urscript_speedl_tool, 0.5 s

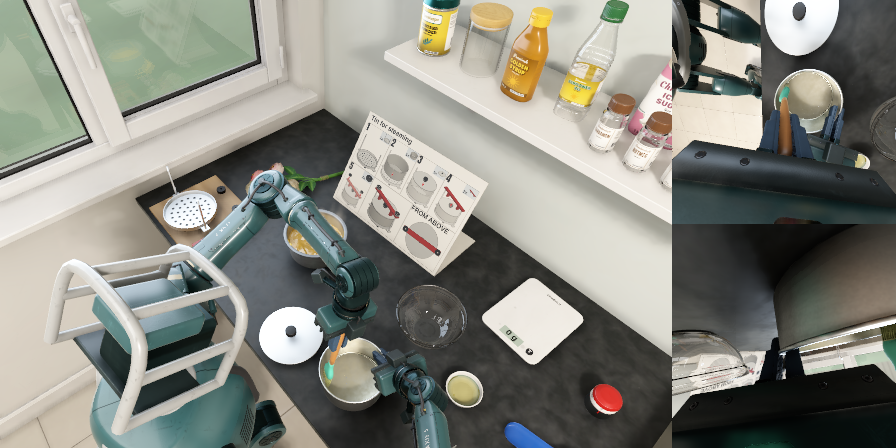R 111 1034 513, -36 60 72, -90 -2 -43, 6. L 10 892 470, -16 98 -9, 85 18 50, 13. Base. Camera 1091, 1 75 67, 100 -1 0

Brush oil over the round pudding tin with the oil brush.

speedl(in_tool([0.000, 0.000, 0.000, 0.00, 0.00, 0.00]), a=5) # right
rq_move(255) # right
speedl(in_tool([-0.043, -0.004, -0.002, 0.03, -0.23, -0.83]), a=5) # left
rq_move(255) # left
set_base([0.000, 0.000, 0.000])
